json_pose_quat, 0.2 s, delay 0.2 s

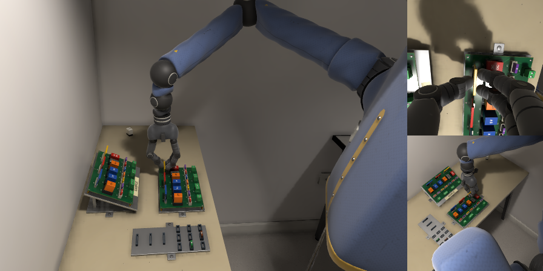R 738 -186 71, -5 -3 -100, -89 -45 5, 4, tips 0 -14 177, 15 12 178, -15 13 178. Base. Camera 312 745 748, 25 -84 -47, -94 -32 7
{"arm": {"position": [0.738, -0.186, 0.071], "rotation": [0.023, 0.850, -0.525, -0.012], "gripper": 0.004, "thumb": [0.000, -0.014, 0.177], "index": [0.015, 0.012, 0.178], "middle": [-0.015, 0.013, 0.178]}, "base": [0.000, 0.000, 0.000]}

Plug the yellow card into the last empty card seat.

{"arm": {"position": [0.738, -0.186, 0.082], "gripper": 0.010, "thumb": [0.000, -0.016, 0.177], "index": [0.015, 0.015, 0.178], "middle": [-0.015, 0.015, 0.178]}}
